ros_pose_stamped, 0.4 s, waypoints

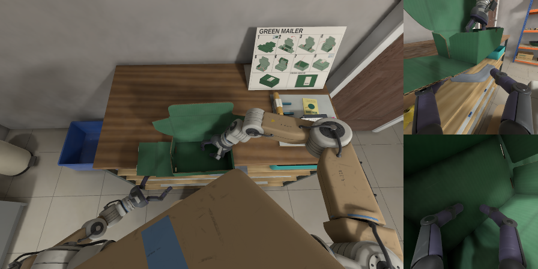R 395 -18 26, -1 47 -88, 48 78 40, 31, tips 0 -23 144, 0 25 146. L 274 182 8, 58 -81 -10, -81 -58 0, 75, tips 0 46 146, 0 -45 147. Base. Camera 118 21 810, 42 -2 -91, -2 -100 0
right_pose: {position: {x: 0.3953, y: -0.0183, z: 0.0262}, orientation: {x: -0.238, y: -0.941, z: -0.231, w: 0.066}}
right_gripper: {position: 0.0309}
right_thumb: {thumb_x: 0.0000, thumb_y: -0.0227, thumb_z: 0.1445}
right_index: {index_x: 0.0000, index_y: 0.0248, index_z: 0.1464}
left_pose: {position: {x: 0.2744, y: 0.1817, z: 0.0083}, orientation: {x: 0.660, y: -0.339, z: 0.596, w: 0.306}}
left_gripper: {position: 0.0745}
left_thumb: {thumb_x: 0.0000, thumb_y: 0.0462, thumb_z: 0.1460}
left_index: {index_x: 0.0000, index_y: -0.0449, index_z: 0.1467}
base: {forward: 0.0000, left: 0.0000, turn_left: 0.000}

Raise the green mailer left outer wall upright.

right_pose: {position: {x: 0.3945, y: -0.0191, z: 0.0122}, orientation: {x: -0.238, y: -0.940, z: -0.235, w: 0.065}}
right_gripper: {position: 0.0544}
right_thumb: {thumb_x: 0.0000, thumb_y: -0.0461, thumb_z: 0.1495}
right_index: {index_x: 0.0000, index_y: 0.0248, index_z: 0.1463}
left_pose: {position: {x: 0.2933, y: 0.1722, z: 0.0724}, orientation: {x: 0.647, y: -0.485, z: 0.475, w: 0.348}}
left_gripper: {position: 0.0622}
left_thumb: {thumb_x: 0.0000, thumb_y: 0.0396, thumb_z: 0.1460}
left_index: {index_x: 0.0000, index_y: -0.0384, index_z: 0.1465}
base: {forward: 0.0000, left: 0.0001, turn_left: 0.000}
